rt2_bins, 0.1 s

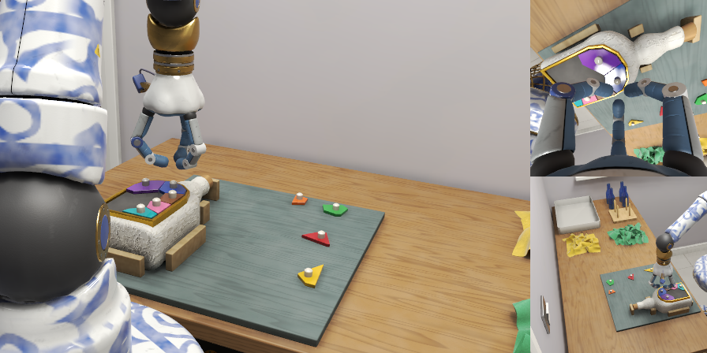R 404 283 131, -1 0 -100, 87 -49 0, 18, tips 0 -17 133, 15 9 133, -15 8 132. Base. Camera -115 -420 456, 67 65 -36, 71 -70 5

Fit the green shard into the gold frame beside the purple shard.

0 138 124 129 128 128 126 222 128 128 128 128 128 128 128 128 128 128 128 128
